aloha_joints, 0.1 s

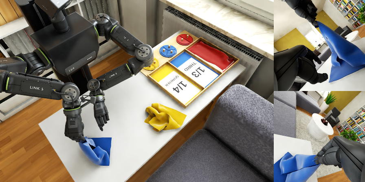R joints 148 36 -144 120 81 -71 112, 503 -241 187, 7 -5 -100, 76 -64 9, 0, tips 8 38 105, 15 42 105, 5 38 53, -9 36 47, -18 35 42. L joints 83 10 -107 118 -2 -79 100, 458 -138 71, 53 -29 -80, -70 38 -61, 17, tips 12 -19 105, 13 -60 105, 5 -36 63, -8 -33 55, -18 -33 50. Torso joints 512. Base. Camera 896 -265 926, -45 37 -81, 69 73 -5
[1.440, 0.174, -1.865, 2.054, -0.028, -1.378, 1.739, 0.21, 0.012, -0.019, 0.105, 0.013, -0.060, 0.105, 0.005, -0.036, 0.063, -0.008, -0.033, 0.055, -0.018, -0.033, 0.050, 2.580, 0.626, -2.518, 2.102, 1.413, -1.241, 1.955, 0.00, 0.008, 0.038, 0.105, 0.015, 0.042, 0.105, 0.005, 0.038, 0.053, -0.009, 0.036, 0.047, -0.018, 0.035, 0.042, 0.512, 0.000, 0.000, 0.000]

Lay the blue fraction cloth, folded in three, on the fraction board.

[1.369, 0.083, -1.876, 1.925, -0.129, -1.392, 1.764, 0.20, 0.013, -0.019, 0.105, 0.013, -0.060, 0.105, 0.005, -0.036, 0.063, -0.008, -0.033, 0.055, -0.018, -0.033, 0.050, 2.580, 0.626, -2.518, 2.102, 1.413, -1.242, 1.955, 0.00, 0.015, 0.058, 0.097, 0.019, 0.022, 0.096, 0.005, 0.038, 0.053, -0.009, 0.036, 0.047, -0.018, 0.035, 0.042, 0.512, 0.000, 0.000, 0.000]
